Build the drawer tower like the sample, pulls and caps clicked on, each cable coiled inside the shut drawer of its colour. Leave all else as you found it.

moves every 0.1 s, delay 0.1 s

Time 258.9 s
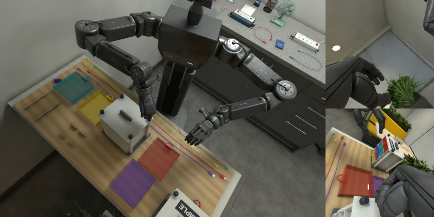C559 R510687352500600499537499407000t518537568i514540605m505536562r492534555l481533551e440645420 L550682324436550443537586534026t513480604i517441605m503442605r490441602l477439592e657662378

R500511502
R500515501
R500517501
R501517502
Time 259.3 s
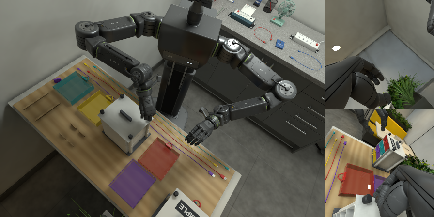C559 R510690352500600500537499407000t518537568i514540605m505536562r492534555l481533551e440647419 L550682324436550443538586534026t513480604i517441605m503442605r490441602l477439592e657662378

R501515502
R500513502
R499514502
R498514502502500501500
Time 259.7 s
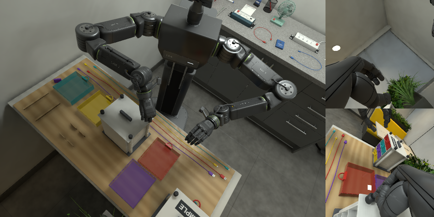C559 R511694352501600498537498407000t518537568i515539604m505536562r492534555l481533551e440649419 L551682324435550442537586533026t513480604i517441605m503442605r490441602l477439592e657662378

Ri500502501
hold
hold
R498510503i499503501
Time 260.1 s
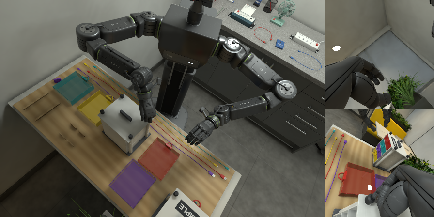C559 R511694352500600499537499407000t518537568i515537604m505536562r492534555l481533551e440649419 L551682324435550442537586534026t513480604i517441605m503442605r490441602l477439592e657662378

R498505503
R495498499i499503501e500494501
R490491493i499504501
R481487481
R473486471i500502501
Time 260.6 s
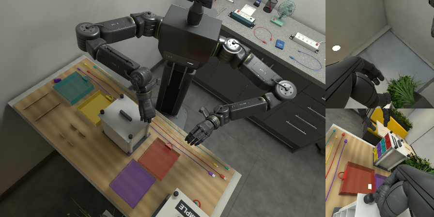C559 R509693351500600500537500407000t518537568i515539604m505536562r492534555l481533551e441648419 L551682324435550443537586534026t513480604i517441605m503442605r490441602l477439592e657662378

R465492461
R462499457i500501500
R466506461
R473510469
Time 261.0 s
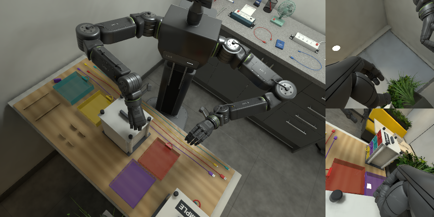C559 R497690336500600501537501407000t518537568i515541605m505536562r492534555l481533551e442649417 L550682324436550442537586534026t513480604i517441605m503442605r490441602l477439592e657662378

R483513482i500499500
R492514492i500498499e503504496
R497512498i500499500e502503497
R498513501i500501500
